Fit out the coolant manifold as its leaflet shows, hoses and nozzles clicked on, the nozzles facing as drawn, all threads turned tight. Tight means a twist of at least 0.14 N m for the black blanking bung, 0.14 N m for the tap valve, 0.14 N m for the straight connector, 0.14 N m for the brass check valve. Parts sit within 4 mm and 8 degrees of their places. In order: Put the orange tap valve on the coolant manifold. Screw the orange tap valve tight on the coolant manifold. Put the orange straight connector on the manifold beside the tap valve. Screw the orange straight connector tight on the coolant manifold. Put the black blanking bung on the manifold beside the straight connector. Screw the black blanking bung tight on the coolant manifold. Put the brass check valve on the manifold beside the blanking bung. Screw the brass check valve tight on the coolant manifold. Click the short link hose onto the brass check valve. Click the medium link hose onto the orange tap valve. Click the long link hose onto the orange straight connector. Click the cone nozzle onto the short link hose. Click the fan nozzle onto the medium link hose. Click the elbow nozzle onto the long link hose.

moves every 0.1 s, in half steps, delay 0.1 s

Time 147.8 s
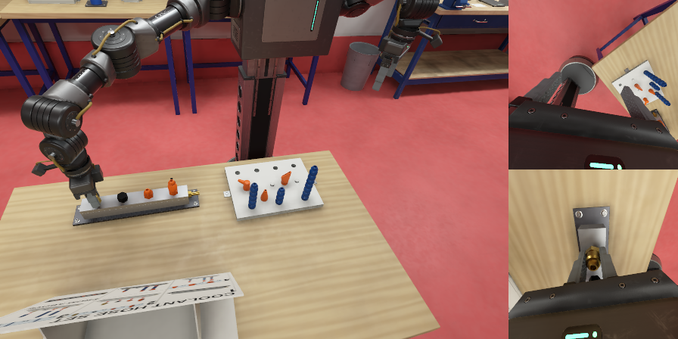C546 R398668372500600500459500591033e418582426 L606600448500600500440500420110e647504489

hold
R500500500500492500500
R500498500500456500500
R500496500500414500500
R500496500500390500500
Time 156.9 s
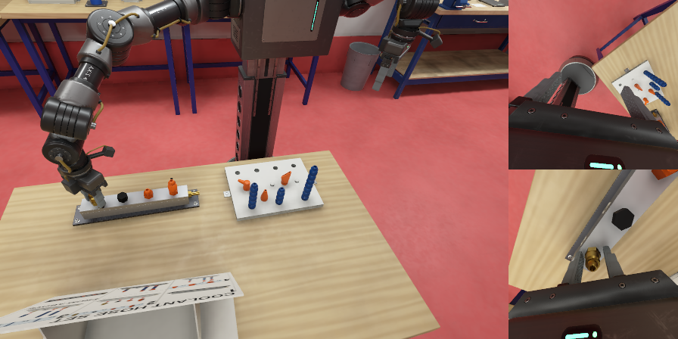C546 R398668372500600501596500473036e416573426 L606600448500600500440500420110e647504489

R500500500500386500500e499504502
R500498500498384499500
R499500502500384500500e498502504
R499498502500390500464
R502500501500428500500
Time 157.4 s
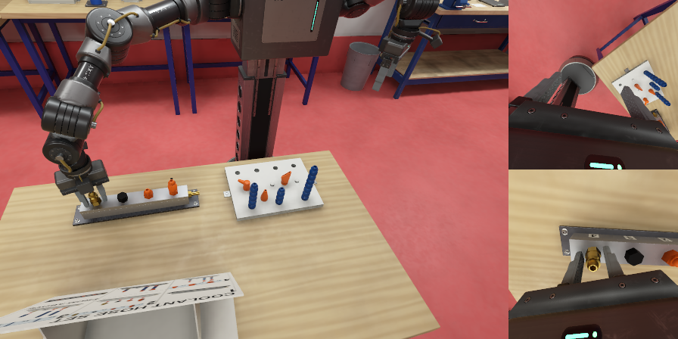C546 R398668372500600500574500567036e415573427 L606600448500600500440500420110e647504489

hold
hold
R502500501500508500500
R502500501500546500500
R502500501500586500500
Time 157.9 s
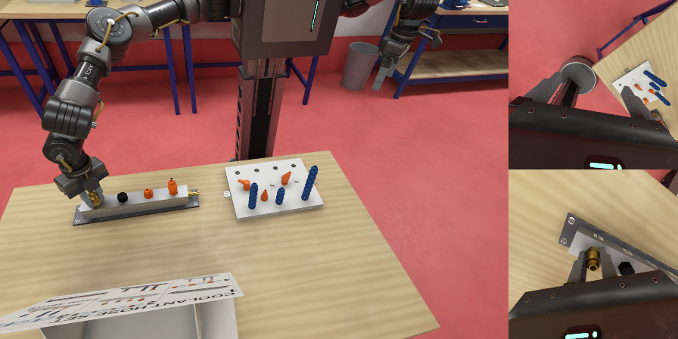C546 R398668372500600500559500581023e415573427 L606600448500600500440500420110e647504489

R502500501500610500500
R502500501500618500500
R502500501500618500500
R502500501500616500500
R500500500500616500500
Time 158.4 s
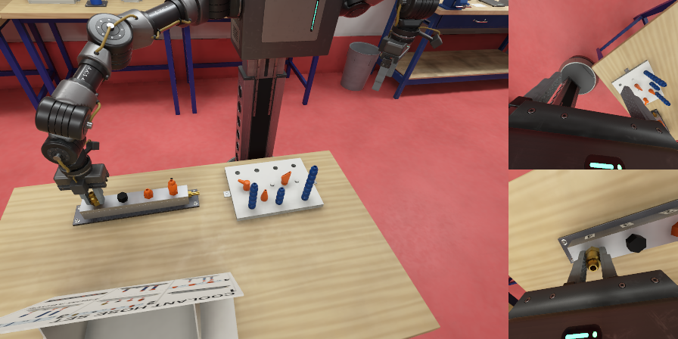C546 R398668372500600500600500496023e416577427 L606600448500600500440500420110e647504489

R500500500500616500500
R500500500500618500500
R500500500500616500500
R500500500500614500500e502502501
R500500500500614500500
